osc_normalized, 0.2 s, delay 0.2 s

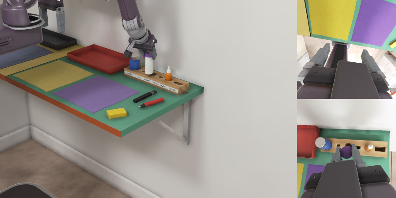R 548 -307 131, 61 16 -78, 24 -97 -2, 31. L 285 -36 254, 0 0 -100, 0 -100 0, 94. Base. Camera -727 -1430 767, 67 59 -44, 66 -75 0

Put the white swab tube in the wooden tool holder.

[0.016, 0.000, -0.004, 0.000, 0.000, 0.000, 1.00, 0.000, 0.000, 0.000, 0.000, 0.000, 0.000, -1.00, 0.000, 0.000, 0.000]
